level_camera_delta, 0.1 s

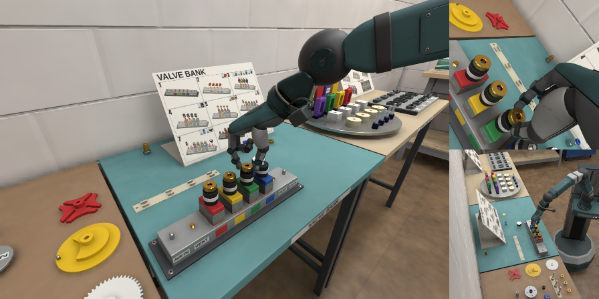R 42 239 376, 0 100 0, -87 0 50, 9, tips 8 29 125, 20 61 126, 6 45 69. Base. Camera 360, -1 47 88, 100 2 0

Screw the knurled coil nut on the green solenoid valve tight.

R501500500500500500491t509510498i497492497m500500499 B500500500
